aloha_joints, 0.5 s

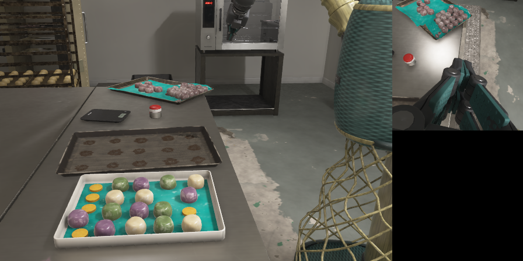R joints 147 29 47 125 100 99 -20, 600 -228 451, 23 -70 -68, -97 -12 -21, 0. Torso joints 689. Base. Camera 567 1319 614, 11 -92 -37, -99 -12 1
[2.571, 0.506, 0.819, 2.177, 1.739, 1.724, -0.354, 0.00, 0.689, 0.000, 0.000, 0.000]

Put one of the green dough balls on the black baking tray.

[2.568, 0.503, 0.819, 2.173, 1.739, 1.724, -0.356, 0.00, 0.689, 0.020, 0.001, 0.072]
